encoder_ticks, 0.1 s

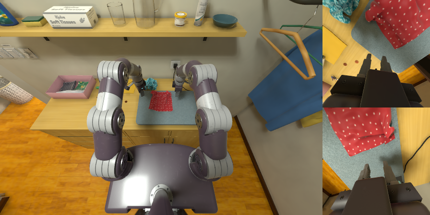R joints -7 47 14 70 -1 46 -74, 570 -126 1021, 6 -1 -100, 99 -13 6, 40. L joints -4 44 11 77 0 44 -56, 558 155 1033, 6 -1 -100, -86 -50 -5, 30. Torso joints 816. Base. Head 0 57. Camera 12 0 1679, 54 0 -84, 0 -100 0
1963,2581,2204,2847,2035,2567,1206,40,2004,2554,2171,2929,2049,2546,1410,30,816,0,0,2048,2049,2700

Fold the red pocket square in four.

1947,2637,2191,2793,2034,2566,1188,40,2004,2554,2171,2928,2049,2546,1410,30,816,0,0,2048,2049,2700
